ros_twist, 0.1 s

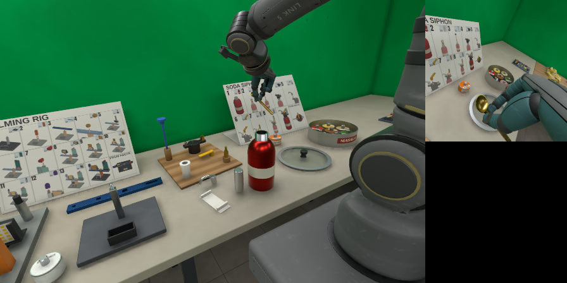R 437 -37 280, 35 -3 -93, 11 -99 7, 0, tips 13 31 104, 14 46 105, 6 37 55. Base. Camera -58 337 415, 84 -36 -40, -42 -90 -8

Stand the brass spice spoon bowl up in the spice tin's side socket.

twist: {linear: {x: 0.025, y: -0.232, z: 0.040}, angular: {x: 0.02, y: -0.38, z: -0.08}}
gripper: {position: 0.000}
thumb: {thumb_x: 0.000, thumb_y: 0.000, thumb_z: 0.000}
index: {index_x: 0.000, index_y: 0.000, index_z: 0.000}
middle: {middle_x: 0.000, middle_y: 0.000, middle_z: 0.000}
cmd_vel: {linear: {x: 0.000, y: 0.000}, angular: {z: 0.00}}
